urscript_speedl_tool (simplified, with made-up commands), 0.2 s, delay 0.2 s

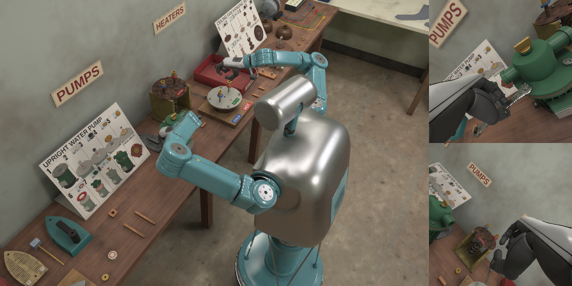R 39 1013 1328, -39 91 15, -85 -42 31, 5, tips 18 32 106, 18 62 108, 6 43 74. L -194 1163 1042, -4 100 2, 94 4 -33, 8, tips 15 -34 124, 23 -58 125, 8 -58 125. Base. Camera 1347, 0 74 67, 100 0 0

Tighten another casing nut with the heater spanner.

right: speedl(in_tool([0.000, 0.000, 0.000, 0.00, 0.00, 0.00]), a=5)
right: rq_move(242)
right: set_thumb([0.000, 0.000, 0.000])
right: set_index([0.000, 0.000, 0.000])
right: set_middle([0.000, 0.000, 0.000])
left: speedl(in_tool([0.002, -0.051, 0.004, 0.01, 0.04, 0.72]), a=5)
left: rq_move(255)
left: set_thumb([0.000, 0.000, 0.000])
left: set_index([0.000, 0.000, 0.000])
left: set_middle([0.000, 0.000, 0.000])
set_base([0.000, 0.000, 0.00])
